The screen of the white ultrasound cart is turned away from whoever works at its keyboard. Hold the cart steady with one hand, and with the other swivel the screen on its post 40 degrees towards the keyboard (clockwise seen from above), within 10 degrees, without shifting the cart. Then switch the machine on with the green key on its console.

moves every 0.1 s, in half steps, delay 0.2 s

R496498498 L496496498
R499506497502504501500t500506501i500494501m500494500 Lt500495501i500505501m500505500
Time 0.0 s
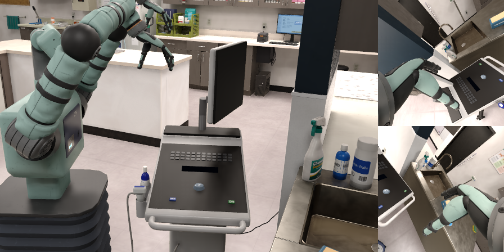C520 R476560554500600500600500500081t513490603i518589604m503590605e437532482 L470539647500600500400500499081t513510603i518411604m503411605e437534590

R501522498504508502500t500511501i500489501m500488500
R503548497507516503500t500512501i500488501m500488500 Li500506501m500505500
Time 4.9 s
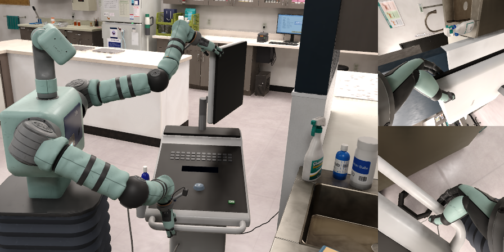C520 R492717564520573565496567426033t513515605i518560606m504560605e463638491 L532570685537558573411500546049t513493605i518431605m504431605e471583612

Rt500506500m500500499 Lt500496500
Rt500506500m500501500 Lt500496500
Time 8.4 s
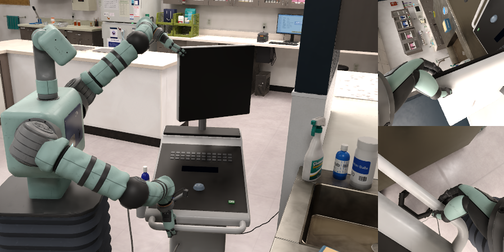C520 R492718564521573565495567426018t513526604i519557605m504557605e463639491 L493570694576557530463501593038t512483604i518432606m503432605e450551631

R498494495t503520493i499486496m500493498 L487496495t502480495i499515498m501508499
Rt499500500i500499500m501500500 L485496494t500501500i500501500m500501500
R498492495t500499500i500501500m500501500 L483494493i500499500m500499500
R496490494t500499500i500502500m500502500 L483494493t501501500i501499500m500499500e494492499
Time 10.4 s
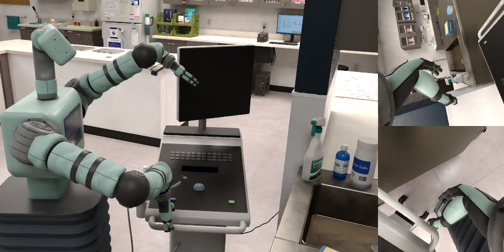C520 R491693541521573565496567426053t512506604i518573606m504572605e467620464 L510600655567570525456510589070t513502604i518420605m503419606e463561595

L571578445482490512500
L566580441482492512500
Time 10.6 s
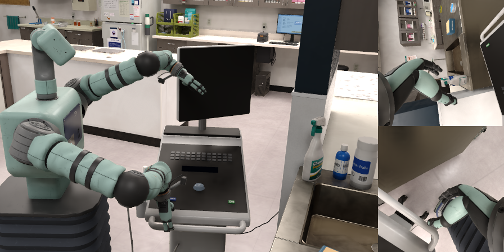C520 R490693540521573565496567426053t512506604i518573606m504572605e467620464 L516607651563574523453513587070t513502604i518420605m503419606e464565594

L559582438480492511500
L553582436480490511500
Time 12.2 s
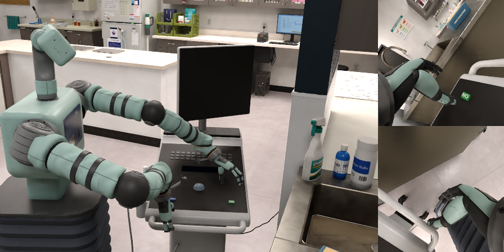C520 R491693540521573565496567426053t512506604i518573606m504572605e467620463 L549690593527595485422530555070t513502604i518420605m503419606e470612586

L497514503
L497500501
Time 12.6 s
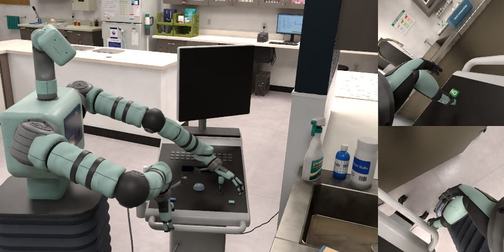C520 R491693540521573565496567426053t512506604i518573606m504572605e467620463 L549696593525595483420531552070t513502604i518420605m503419606e469617589

hold
hold
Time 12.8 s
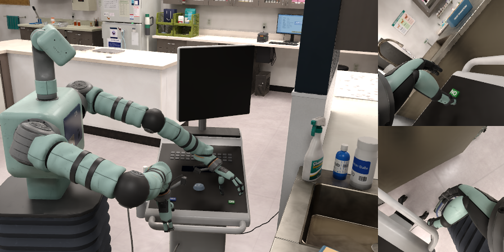C520 R491693540521573565496567426053t512506604i518573606m504572605e467620463 L549696593526595483420531552070t513502604i518420605m503419606e469618589

R497498501 L497496503
L498498506
R497498501
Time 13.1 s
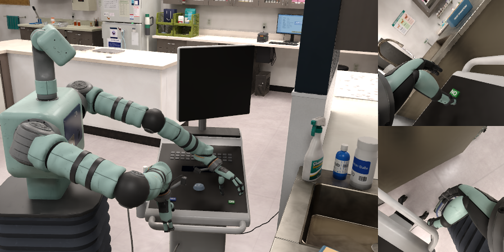C520 R491693540521573565496567426053t512506604i518573606m504572605e467620464 L549696594526595483420531552070t513502604i518420605m503419606e469618589

hold
hold
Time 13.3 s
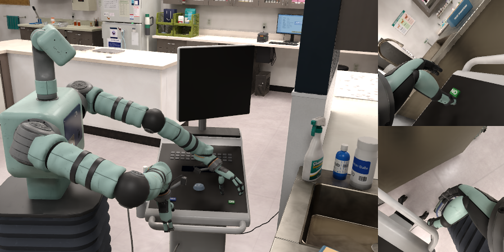C520 R491693540521573565496567426053t512506604i518573606m504572605e467620464 L549696594526595483421531552070t513502604i518420605m503419606e469618590

hold
Lt509494501i500495499m500499500
Lt533476498i501485495m500490499
Lt547454486i503469485m500473495
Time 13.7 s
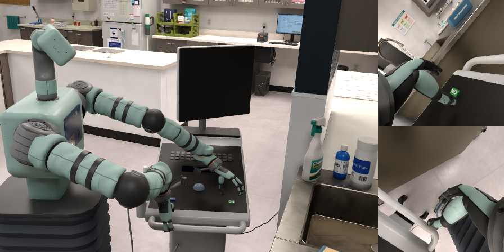C520 R491693540521573565496567426053t512506604i518573606m504572605e467620464 L549696594526595483421531552070t513502604i518419605m503419606e469618590

Lt537437469i504470481m500464488
Lt505433461i503480485m500468485
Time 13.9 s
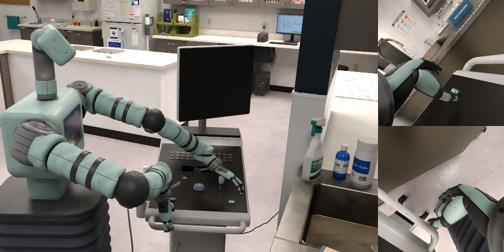C520 R491693540521573565496567426053t512506604i518573606m504572605e467620464 L549696594526595483421531552066t535489605i519409602m503413605e469618590

Lt488454471m500479486
Lt484476485i501494494m500492494
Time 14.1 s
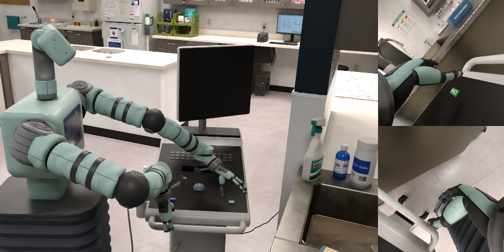C520 R491693540521573565496567426053t512506604i518573606m504572605e467620464 L549696594526595483421531552049t565449585i521388590m503387598e469618590

Lt490493497i498502503m500502501
Lt495507506i493525518m500526514
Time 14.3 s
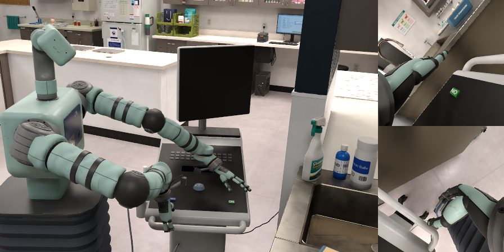C520 R491693540521573565496567426053t512506604i518573606m504572605e467620464 L549696594526595483421531552027t555418565i522383585m503374589e469618590

Lt492520511i492553524m500569508
Lt484532509i495564516m501579479
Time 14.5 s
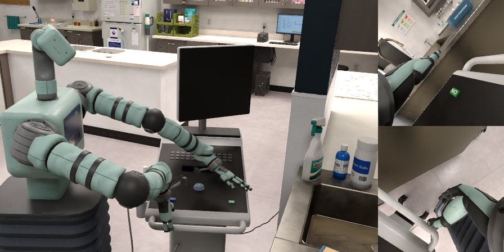C520 R491693540521573565496567426053t512506604i518573606m504572605e467620464 L549696594526595483421531552022t550415564i521383586m503377592e469618590

Lt474538499i498548503m502556462
Lt478530495
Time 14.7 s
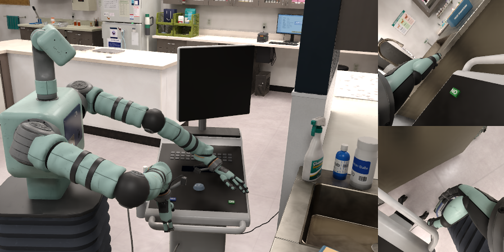C520 R491693540521573565496567426053t512506604i518573606m504572605e467620464 L549696594526595483421531552000t544427573i515420607m503425604e469618590

Lt486518497
Lt495506498m500502494
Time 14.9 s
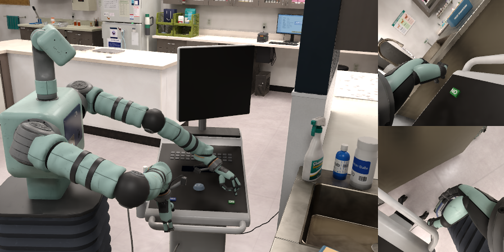C520 R491693540521573565496567426053t512506604i518573606m504572605e467620464 L549696594526595483421531552000t529450572i514451607m505461573e469618590

Lt498502499i500503499m500501495
L496502500t498502498i500503499
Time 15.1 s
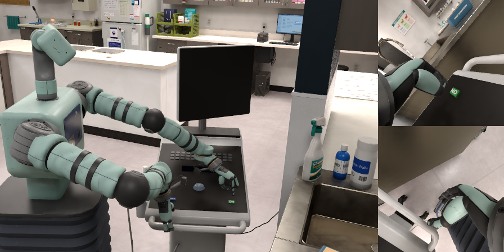C520 R491693540521573565496567426053t512506604i518573606m504572605e467620464 L549696594526595483421531552000t520461570i514455606m505463566e469618590

L495510502i501504499
L494522504
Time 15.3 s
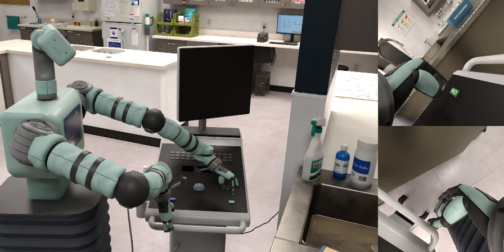C520 R491693540521573565496567426053t512506604i518573606m504572605e467620464 L549696594526595483421531552000t520461569i514457605m505463563e469618590

L495530507
L495528507e489540515
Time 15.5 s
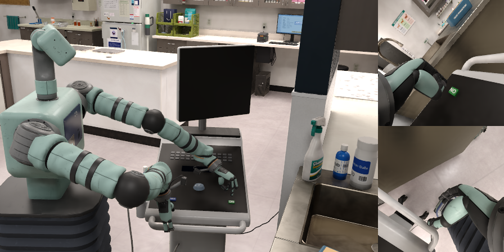C520 R491693540521573565496567426053t512506604i518573606m504572605e467620464 L549698594526595483420531552000t518463568i514459605m505464562e469620591

L496520505501500498500e489534511
L497512501e493522510
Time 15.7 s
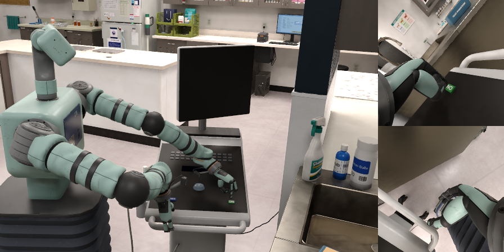C520 R491693540521573565496567426053t512506604i518573606m504572605e467620464 L549701595526595483421531552000t518463568i515460605m505464562e469622592

L497504501
L497500501
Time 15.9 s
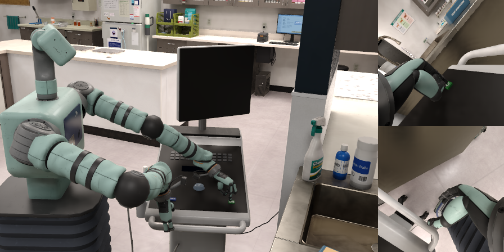C520 R491693540521573565496567426053t512506604i518573606m504572605e467620464 L549705595526595483421531552000t518463568i515460605m505464562e467627593

hold
L496488498
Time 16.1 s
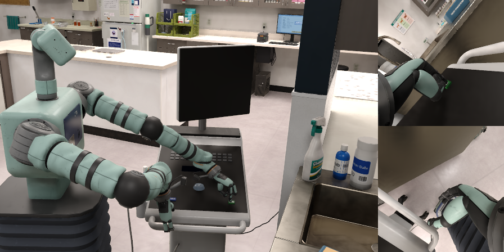C520 R490693540521573565496567426053t512506604i518573606m504572605e467620464 L549705596526595483421531552000t518463568i515460605m505464562e467627594

L494474498i499500500
L491450501e511450479
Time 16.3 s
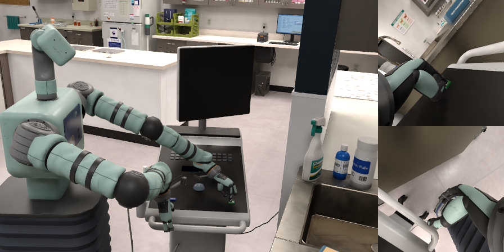C520 R490693540521573565496567426053t512506604i518573606m504572605e467620464 L548705596526595483421531552000t518463568i515460605m505464562e467626593

L481428503e514426471
L469424513
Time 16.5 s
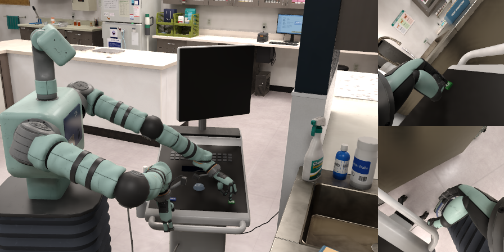C520 R491693540521573565496567426053t512506604i518573606m504572605e467620464 L548702595526595483421531552000t518463568i514460605m505464562e468621590

L459428524
L462446527
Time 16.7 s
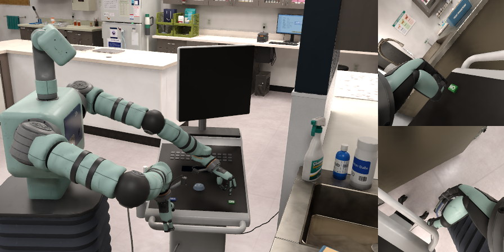C520 R491693541521573565496567426053t512506604i518573606m504572605e467620464 L547696596527595483421532552000t518463568i514460605m505464562e469617588

L471464522
L483482514
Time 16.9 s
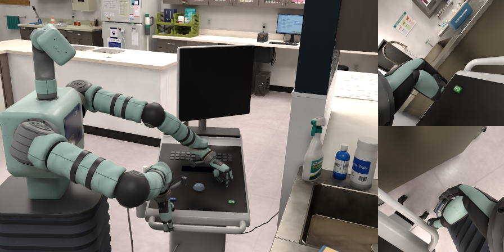C520 R490693540521573565496567426053t512506604i518573606m504572605e467620464 L542687599527595483421532552000t518463568i514460605m505464562e470607584

hold
hold
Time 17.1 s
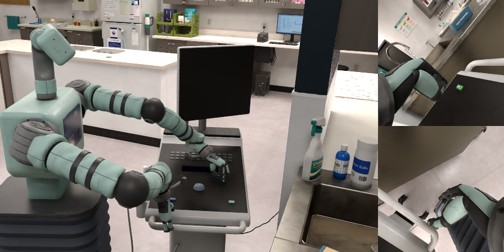C520 R490693540521573565496567426053t512506604i518573606m504572605e467620464 L539684601527595483421532552000t518463568i514460605m505464562e470605584

hold
L502502496
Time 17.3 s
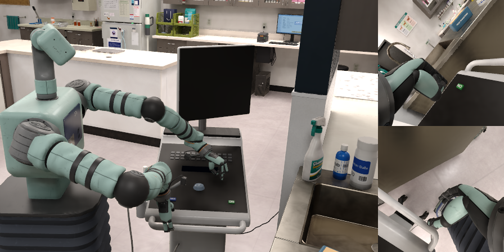C520 R490693540521573565496567426053t512506604i518573606m504572605e467620464 L539684601526595483421531552000t518463568i514460605m505464562e470605584

L505510493
L510518491
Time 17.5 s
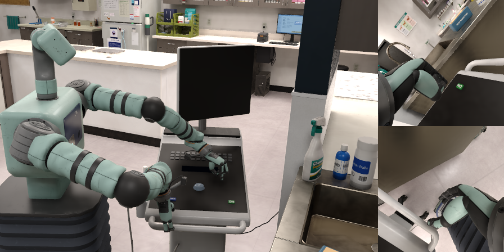C520 R491693540521573565496567426053t512506604i518573606m504572605e467620464 L539684601526595483421531552000t518463568i514460605m505464562e470605584

L515524489
L515528489500500500500
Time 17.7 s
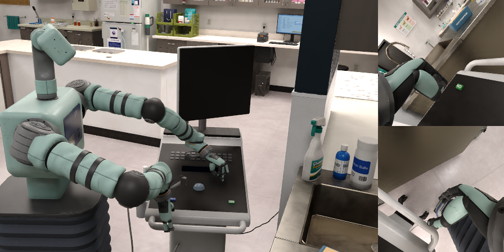C520 R490693540521573565496567426053t512506604i518573606m504572605e467620464 L540686600526595483421531552000t518463568i514460605m505464562e470608584

L515528489
L515528489e498528519
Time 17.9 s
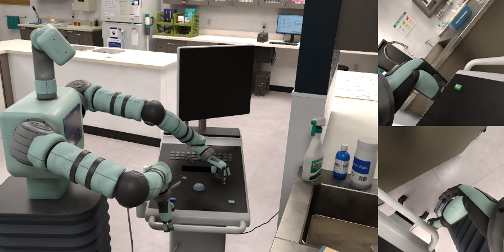C520 R490693540521573565496567426053t512506604i518573606m504572605e467620464 L542689599526595483421531553000t518463568i514460605m505464562e470611586

L515526489e500530522
L515526489e498538521
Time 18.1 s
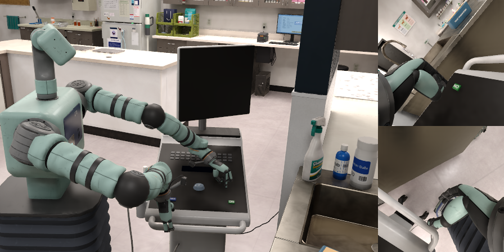C520 R491693540521573565496567426053t512506604i518573606m504572605e467620464 L544693598526595483421531553000t518463568i514460605m505464562e469614587

L515528491e493542521
L512530492
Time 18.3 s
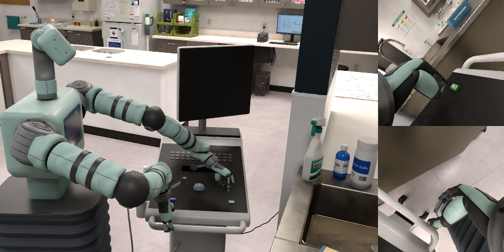C520 R491693540521573565496567426053t512506604i518573606m504572605e467620464 L546696597526595483421531553000t518463568i514460605m505464562e469618589

L509530495
L504526500
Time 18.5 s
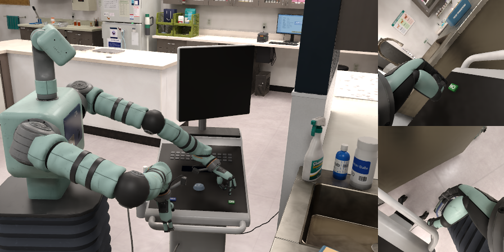C520 R491693540521573565496567426053t512506604i518573606m504572605e467620464 L548700596526595483421531552000t518463568i514460605m505464562e468622592

L498520504e490536518
L497512503500500500500e491528511
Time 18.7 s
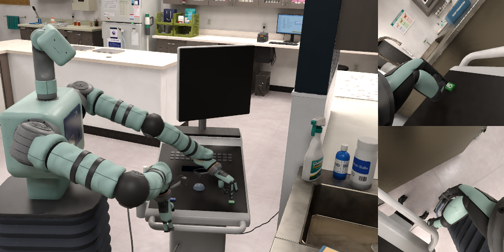C520 R491693540521573565496567426053t512506604i518573606m504572605e467620464 L550703595525595483421531553000t518463568i514460605m505464562e468626595

L497506501e492520509
hold
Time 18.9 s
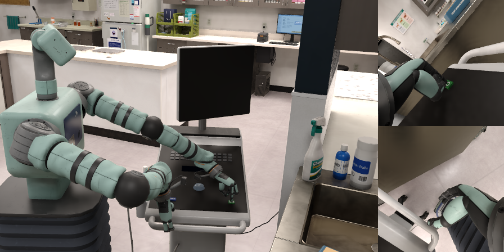C520 R491693540521573565496567426053t512506604i518573606m504572605e467620464 L550705596526595483421531553000t518463568i514460605m505464562e467628595

L496500500
L496490498i500501500
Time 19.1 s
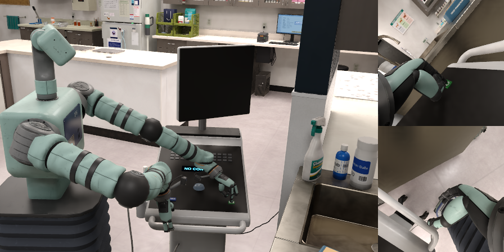C520 R490693540521573565496567426053t512506604i518573606m504572605e467620464 L550706596525595483421531553000t518463568i514460605m505464562e466630595

L496472498e507472483
L489446500e513442469
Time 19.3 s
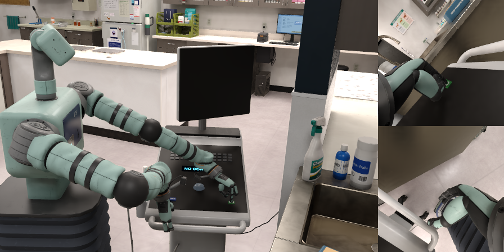C520 R490693540521573565496567426053t512506604i518573606m504572605e467621464 L550706596526595483421531553000t518463568i514459605m505464562e466629595

L479424504e518416464
L466420514e513412469
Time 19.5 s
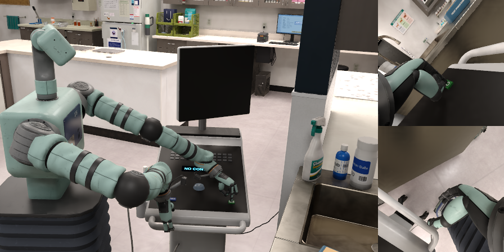C520 R491693541521573565496567426053t512506604i518573606m504572605e467620464 L549702596526595483421531553000t518463568i514460605m505464562e468623591

L458428523e507430475
L462448527e501456483
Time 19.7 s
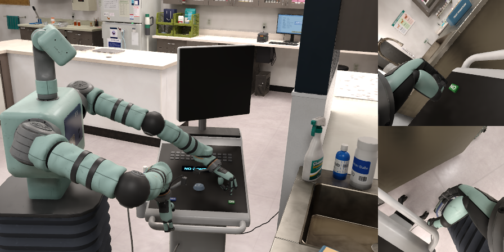C520 R491693540521573565496567426053t512506604i518573606m504572605e467620464 L547694597526595483421531552000t518463568i515460604m505464562e470613587

L473468523
L486484513
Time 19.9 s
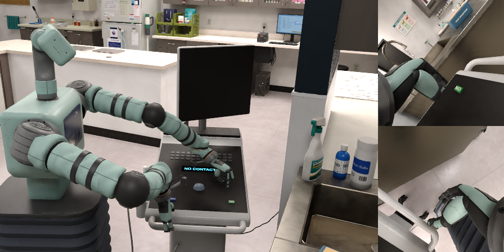C520 R490693540521573565496567426053t512506604i518573606m504572605e467620464 L543687599526595483421531552000t518463568i515460604m505464562e470608585

hold
hold
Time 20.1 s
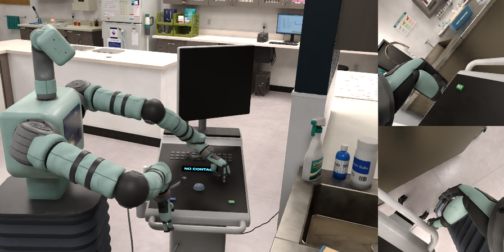C520 R490693540521573565496567426053t512506604i518573606m504572605e467620464 L540684601526595483421531553000t518463568i515460604m505464562e470606584

hold
Li500499500
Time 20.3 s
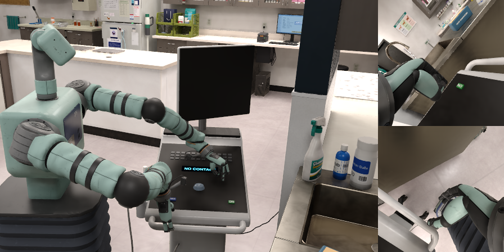C520 R491693540521573565496567426053t512506604i518573606m504572605e467620464 L540685602526595483421531553000t518463568i515460604m505464562e470606584

Lt499500506i499492502m500500504
Lt498507524i499476504m500498518
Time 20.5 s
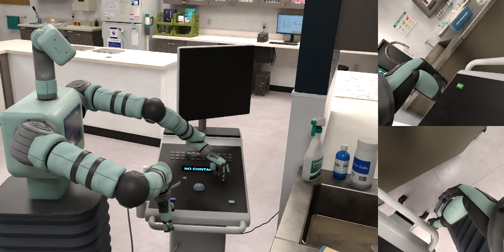C520 R491693540521573565496567426053t512506604i518573606m504572605e467620464 L540684602525595483421531553000t518463568i515460604m505464562e470606584

Lt496527535i500462502m499481535
Lt496542528i503463498m498454537
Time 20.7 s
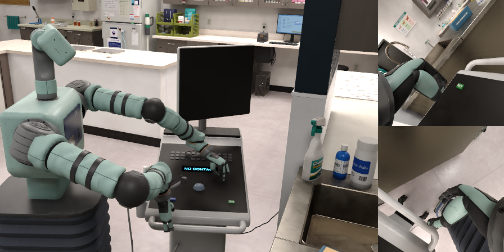C520 R490693540521573565496567426053t512506604i518573606m504572605e467620464 L540684602525595483421531553000t518463572i514455606m505464565e470606584

Lt497540512i504474496m499455523
Lm500469508
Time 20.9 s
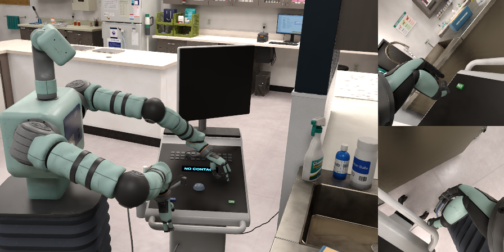C520 R491693540521573565496567426053t512506604i518573606m504572605e467620464 L540684602525595483421531553038t514485603i514424608m503445599e470606584

Lt499511498i502493498m500484500
hold
